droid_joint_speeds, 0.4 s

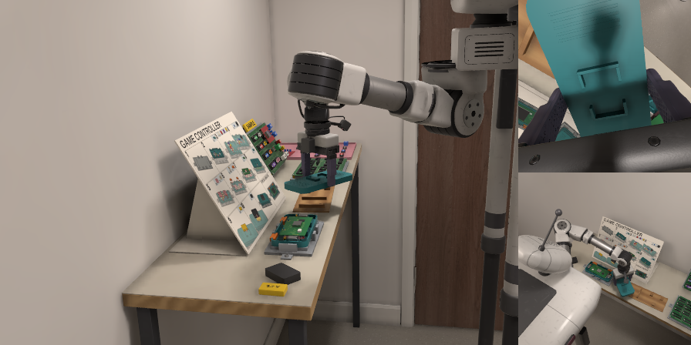R joints -47 107 91 135 79 77 41, 560 -123 100, 0 0 -100, -79 61 0, 83. Torso joints 672. Base. Camera 328 1249 483, 27 -93 -25, -96 -26 -6

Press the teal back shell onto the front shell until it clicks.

[-0.73, -0.02, 0.11, -0.09, 0.05, -0.05, -0.14, 0.33, 0.000, 0.000, 0.000, 0.000]
